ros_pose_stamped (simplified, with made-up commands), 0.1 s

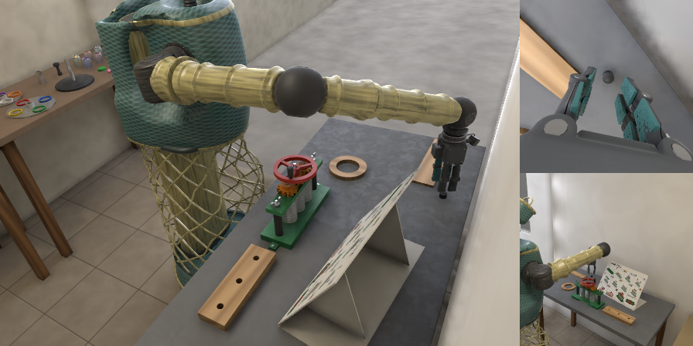R 876 56 62, 0 -1 -100, 50 -87 0, 42. Base. Camera 982 -1028 862, -47 65 -59, 85 52 -10
pose: {position: {x: 0.8762, y: 0.0564, z: 0.0619}, orientation: {x: 0.966, y: 0.259, z: 0.000, w: 0.003}}
gripper: {position: 0.0422}
base: {forward: 0.0000, left: 0.0000, turn_left: 0.000}

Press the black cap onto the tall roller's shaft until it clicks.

pose: {position: {x: 0.8807, y: 0.0577, z: 0.0405}, orientation: {x: 0.966, y: 0.259, z: 0.001, w: 0.003}}
